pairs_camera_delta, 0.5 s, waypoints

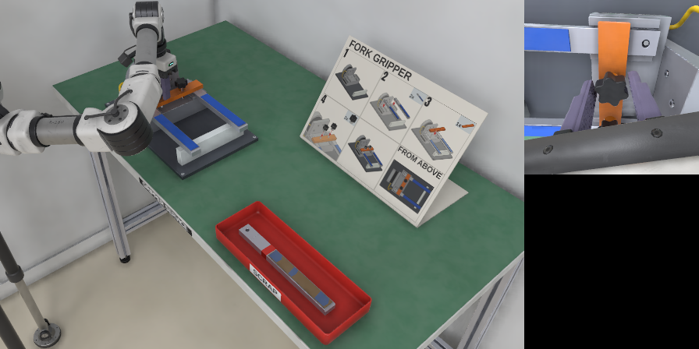R -278 -225 1490, 0 73 68, -82 -39 42, 39. Base. Camera 949, 0 -73 -68

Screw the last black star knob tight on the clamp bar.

position x=+0 y=+0 z=+0 rotation rx=+0.0 ry=+8.4 rz=+7.8 grip=-39 | base forward=+0 left=+0 turn_left=+0.0
